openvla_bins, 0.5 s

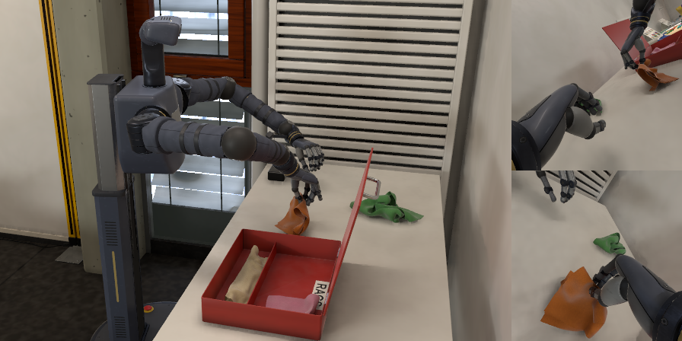R 159 99 2011, 3 92 39, 86 -22 45, 0, tips 16 38 124, 20 53 125, 4 52 125, -12 47 122, -27 88 110. L 204 -6 2256, 22 95 -20, -47 29 83, 18, tips 15 -30 124, 21 -63 126, 4 -63 125, -12 -64 122, -28 -66 109. Base. Camera 1747, 0 -93 -38

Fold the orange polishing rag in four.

131 130 131 128 128 128 0 128 128 128 128 128 128 128 128 128 128 128 128 128 128 128 128 128 128 128 128 128 47 128 128 128 128 128 128 128 128 128 128 128 128 128 128 128 128 128 128
